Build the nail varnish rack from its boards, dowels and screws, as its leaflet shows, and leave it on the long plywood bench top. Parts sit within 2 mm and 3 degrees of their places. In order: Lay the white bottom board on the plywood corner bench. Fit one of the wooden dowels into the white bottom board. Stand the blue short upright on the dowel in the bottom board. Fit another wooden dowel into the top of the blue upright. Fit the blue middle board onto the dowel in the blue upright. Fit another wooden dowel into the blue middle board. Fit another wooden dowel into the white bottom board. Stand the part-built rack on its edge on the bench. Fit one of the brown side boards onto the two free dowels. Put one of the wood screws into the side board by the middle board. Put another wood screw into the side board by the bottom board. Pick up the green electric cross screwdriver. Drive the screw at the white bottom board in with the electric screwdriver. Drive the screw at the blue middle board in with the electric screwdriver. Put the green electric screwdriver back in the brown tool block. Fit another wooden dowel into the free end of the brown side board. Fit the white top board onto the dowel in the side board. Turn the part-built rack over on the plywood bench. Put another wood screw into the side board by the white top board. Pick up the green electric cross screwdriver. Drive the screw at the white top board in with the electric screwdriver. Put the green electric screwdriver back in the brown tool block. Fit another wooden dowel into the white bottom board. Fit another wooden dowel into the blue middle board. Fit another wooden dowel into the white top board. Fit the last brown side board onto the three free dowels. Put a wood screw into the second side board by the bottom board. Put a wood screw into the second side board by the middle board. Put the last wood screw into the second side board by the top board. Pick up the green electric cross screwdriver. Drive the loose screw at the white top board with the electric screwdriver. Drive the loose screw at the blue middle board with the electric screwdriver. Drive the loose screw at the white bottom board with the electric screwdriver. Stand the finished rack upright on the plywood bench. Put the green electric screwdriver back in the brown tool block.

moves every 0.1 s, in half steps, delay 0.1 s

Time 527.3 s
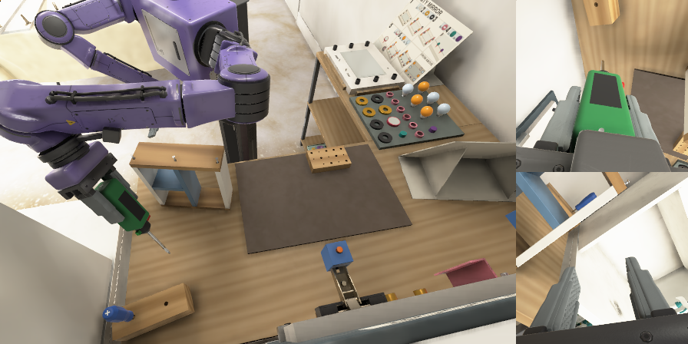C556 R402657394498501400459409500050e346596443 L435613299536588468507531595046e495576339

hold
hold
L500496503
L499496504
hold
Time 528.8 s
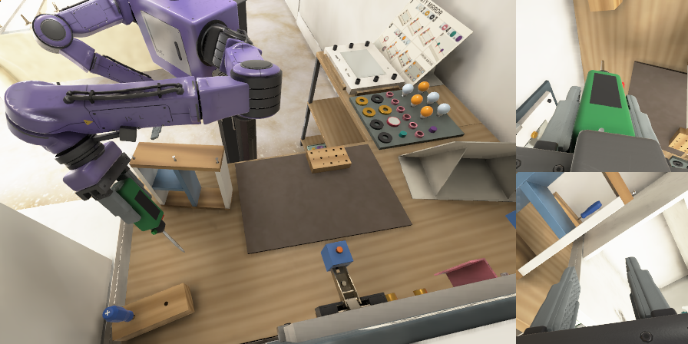C556 R407657391505501400459409497050e347596435 L445613299538588471500532595046e503576343

B500500572
B500500576
L500496503 B500500577
B500500574
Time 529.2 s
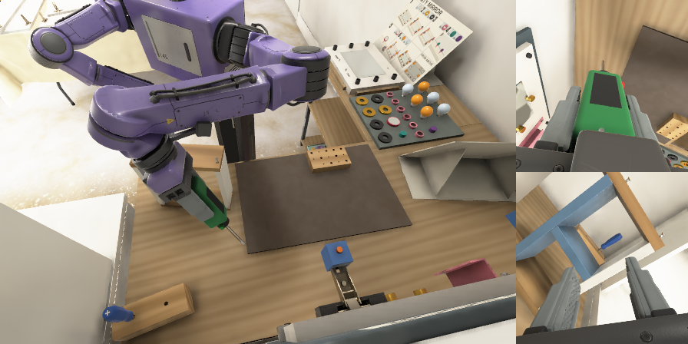C556 R423657383525501403461409489050e355596415 L480613301543588479481531593046e527576356

B500500567
B500500558
B500500547
L494496501 B500500533
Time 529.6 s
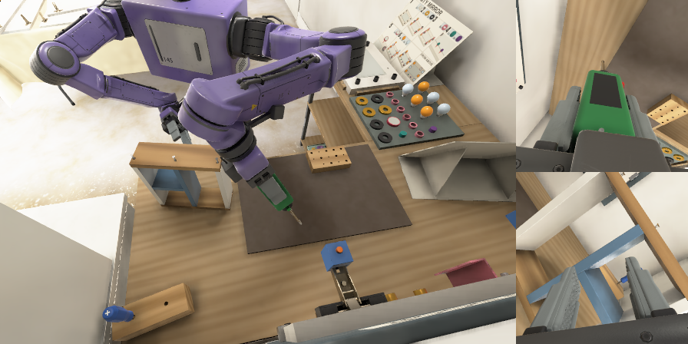C556 R440657379544501410464409482050e367596397 L512613310546588488463531587046e547576373

B500500518
R496498499 L493498500
L493498500
hold
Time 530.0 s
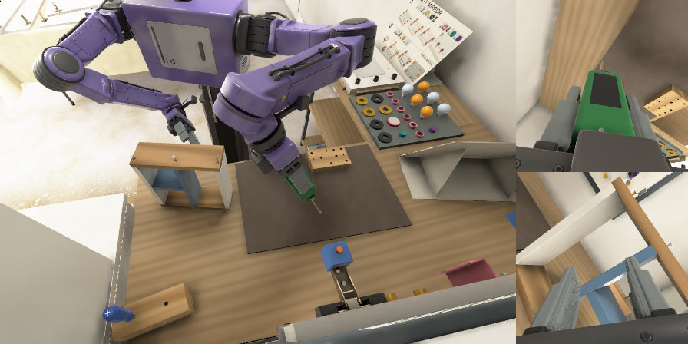C556 R445657379549501413465409479050e372596391 L522613314547588491457531585046e553576379

R499500502
hold
hold
R500504497502504491500 L483488512503508502500
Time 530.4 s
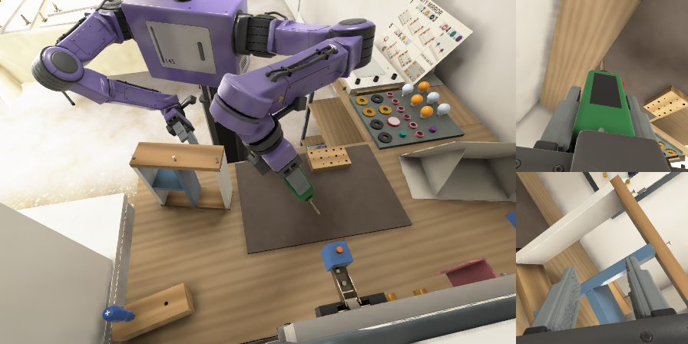C556 R445657379549501413465409479050e371596392 L521613314547588491458531585046e552576379

R499510494503508482500 L465476524505518506500
R500518493505512474500 L444462535509526512500
R500522493507516468500 L431452546510532513500e496472509
R503530490508520456500 L415436557515540516500e489458512
